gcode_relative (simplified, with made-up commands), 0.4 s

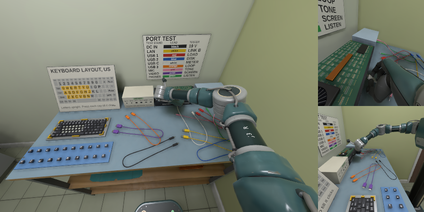R 682 -176 41, 42 -10 -90, -9 -99 7, 0, tips 17 37 105, 18 58 108, 7 45 63, -10 43 56, -22 42 51. Base. Head -4 45. Camera 134 -8 569, 70 -5 -71, -7 -100 0

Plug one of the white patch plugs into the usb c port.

G91 G1 X-4.7 Y1.1 Z-1.2 A-0.2 B0.1 C0.7 S0.0
